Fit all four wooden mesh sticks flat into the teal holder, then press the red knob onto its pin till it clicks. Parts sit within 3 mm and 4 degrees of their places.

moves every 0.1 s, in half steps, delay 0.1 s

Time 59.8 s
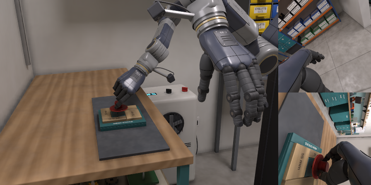C520 R480587468442579519470500405010t516530624i515566625m506545563r490543556l478542551e535518554 L535546358500600500468500595096t515512623i521394624m504394625r487393622l472396602e580537422

hold
hold
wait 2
R502498498
hold
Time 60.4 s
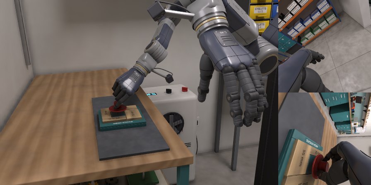C520 R479587469442579519470501405010t516530624i515566625m506545563r490543556l478542551e535518555 L535546358500600500468500595096t515512623i521394624m504394625r487393622l472396602e580537422

hold
R504498498
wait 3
R502502498502500500500t500519494
hold
R502502498502500500500
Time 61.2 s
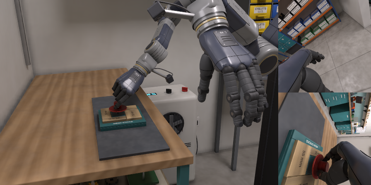C520 R479587468442579519470501405010t516530624i515566625m506545563r490543556l478542551e535518554 L535546358500600500468500595096t515512623i521394624m504394625r487393622l472396602e580537422

R502502500
R502506500
R502508500
R502508500
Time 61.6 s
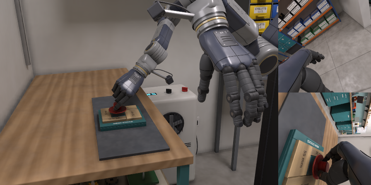C520 R479588468442579520470502405011t514530624i515566625m506545563r490543556l478542551e535518553 L535547358500600500468500595096t515512623i521394624m504394625r487393622l472396602e580537422

R504510500
R504510500
R502510500
R502510500
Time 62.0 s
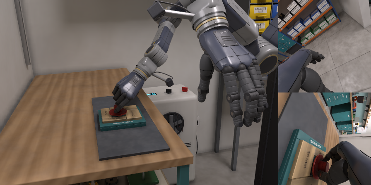C520 R479591468442579520470502405011t514530624i515566625m506545563r490543556l478542551e535520553 L535546358500600500468500595096t515512623i521394624m504394625r487393622l472396602e580537422

R502510500
R504512500t503521493i504479493
R502516500t503525491i504475491
R502520500t504529489i505471488
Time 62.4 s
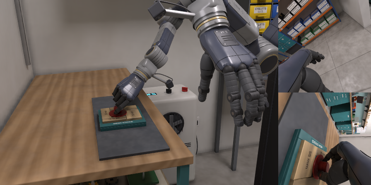C520 R479592468441578520470501405011t514530624i515566625m506545563r490543556l478542551e537521553 L535546358500600500468500595096t515512623i521394624m504394625r487393622l472396602e580537422

R502524500t505533486i506468486e498506492
R502528500t505537483i507465484e496506492
R504530500t506541480i507462481e496506492
R498502500500500500500
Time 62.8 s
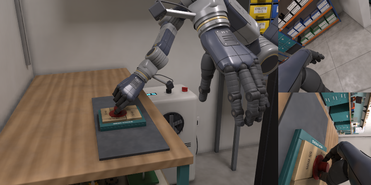C520 R479592468440578519470500405010t514529624i515565625m506545562r490543556l478542551e537522552 L536546358500600500468500595096t515512623i521394624m504394625r487393622l472396602e580537422

R500500500502500496500
R500502498t506540480
hold
hold
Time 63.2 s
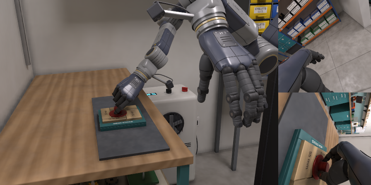C520 R479592468441578519469501405010t514530624i515565625m506545562r490543556l478542551e537521553 L535547358501600500468500595096t515512623i521394624m504394625r487393622l472396602e580537422

hold
R502500500504498498500
R502498500
R502498498504500498500
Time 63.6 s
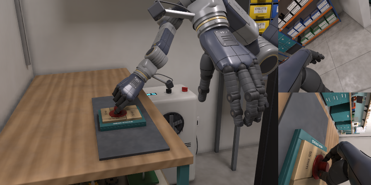C520 R479592468441578520470502405010t515530624i515565625m506545562r490543556l478542551e536521553 L535546358500600500468500595096t515512623i521394624m504394625r487393622l472396602e580537422

R502496498
L504500500
R502496500500500500500t504537482i507465483
Rt504538481i507464482
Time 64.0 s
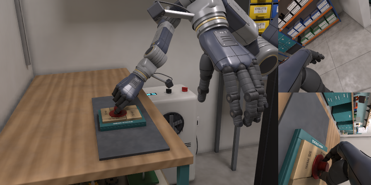C520 R479592468442579521470503405010t515530624i515565625m506545562r490543556l478542551e534520552 L535547358500600500468500595096t515512623i521394624m504394625r487393622l472396602e580537422

Rt504540480i507462481
Rt502531487i505470488
R504500500t500511497i501489497
R504504498t500499500i499501500
Rt499498500i499502500
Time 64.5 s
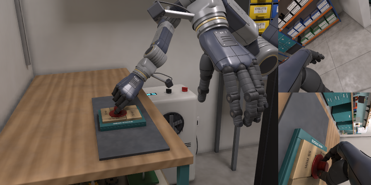C520 R479592468442579521470503405010t516530624i516565625m506545562r490543556l478542551e535520552 L535547358500600500468500595096t515512623i521394624m504394625r487393622l472396602e580537422

R502498500t500497500i500503500
R502480500t500497500i500504500
R504454500t500486499i500513500m500499505r500498504l500498504
R514432503t500481499i500520500m500499506l500499503
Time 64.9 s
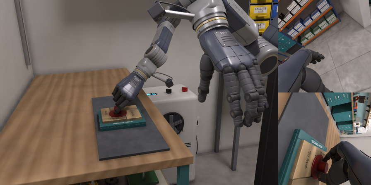C520 R479590468442579521470503405016t515526625i515569625m506545562r490543556l478542551e534519553 L535547358500600500468500595096t515512623i521394624m504394625r487393622l472396602e580537422

R529422510t500478500i500522500m500501507r500498507l501498506
R547428517i500513500m500500506
R563440523m500500505r500500502l500500503
R572454526t500498500m500499504r500500502l500500502e528476537
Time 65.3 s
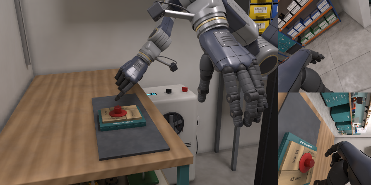C520 R485575470442579521470503405049t515504624i515592625m506545570r490541562l479540556e534510559 L535547358500600500468500595096t515512623i521394624m504394625r487393622l472396602e580537422

R570464526r500500502l500500502
R555474521
R539482514r500500502
R522490507
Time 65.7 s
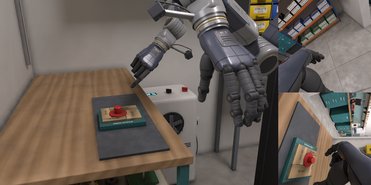C520 R499567476442579520470503405051t515502624i515592625m506544574r490541564l478539559e541506566 L535547358500600500468500595096t515512623i521394624m504394625r487393622l472396602e580537422

Rr500499501
hold
hold
hold
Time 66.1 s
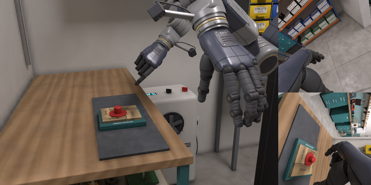C520 R501566477442579521470503405051t515502624i515592625m506544574r490540566l478540559e542506567 L535547358500600500468500595096t515512623i521394624m504394625r487393622l472396602e580537422

hold
hold
hold
hold
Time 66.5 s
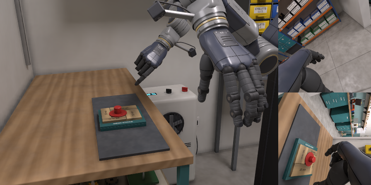C520 R501566477442579521470503405051t515502624i515592625m506544574r490540566l478540559e542506567 L535547358500600500468500595096t515512623i521394624m504394625r487393622l472396602e580537422

hold
hold
hold
hold
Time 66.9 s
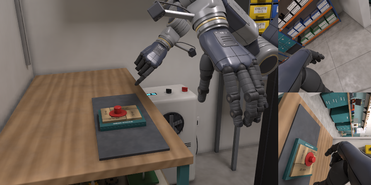C520 R501566477442579521470503405051t515502624i515592625m506544574r490540566l478540559e542506567 L535547358500600500468500595096t515512623i521394624m504394625r487393622l472396602e580537422

done
